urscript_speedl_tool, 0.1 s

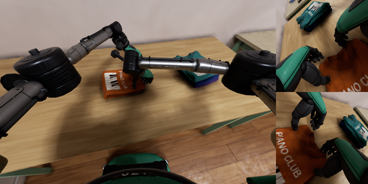R 11 420 363, -12 99 -2, 64 9 76, 59, tips 15 10 125, 21 84 125, 4 84 125, -13 85 121, -28 86 109. L -20 414 483, -8 99 -9, -98 -10 -19, 59, tips 15 -10 124, 21 -84 125, 4 -84 125, -13 -84 121, -27 -87 109. Base. Camera 459, 1 81 59, 100 -1 0

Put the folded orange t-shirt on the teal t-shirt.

speedl(in_tool([0.000, -0.004, 0.014, 0.00, 0.00, 0.00]), a=5) # right
rq_move(100) # right
set_thumb([0.000, 0.000, 0.000]) # right
set_index([0.000, 0.000, 0.000]) # right
set_middle([0.000, 0.000, 0.000]) # right
set_ring([0.000, 0.000, 0.000]) # right
set_little([0.000, 0.000, 0.000]) # right
speedl(in_tool([-0.002, -0.003, 0.030, 0.00, 0.00, 0.00]), a=5) # left
rq_move(98) # left
set_thumb([0.000, 0.000, 0.000]) # left
set_index([0.000, 0.000, 0.000]) # left
set_middle([0.000, 0.000, 0.000]) # left
set_ring([0.000, 0.000, 0.000]) # left
set_little([0.000, 0.000, 0.000]) # left
set_base([0.000, 0.000, 0.00])
